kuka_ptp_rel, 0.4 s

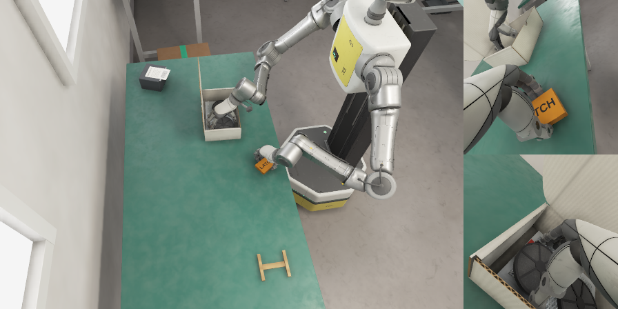R joints 44 13 -57 91 12 -83 63, 653 44 27, 0 0 -100, 99 12 0, 104, tips 9 -12 132, 24 114 134, 7 115 135, -11 115 131. L joints 9 60 -28 126 65 -57 -14, 482 281 16, 0 -1 -100, -51 86 0, 53, tips 13 -16 134, 25 -85 135, 7 -85 135, -11 -84 131. Torso joints 693. Base. Camera 785 1025 1296, -10 -53 -84, -99 16 1

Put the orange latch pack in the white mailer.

R: PTP_REL {A1 0.41, A2 0.08, A3 0.52, A4 0.96, A5 0.42, A6 -1.19, A7 -0.24}
L: PTP_REL {A1 0.13, A2 0.42, A3 0.33, A4 0.57, A5 0.33, A6 -0.27, A7 0.45}
L: GRIP(38.0)
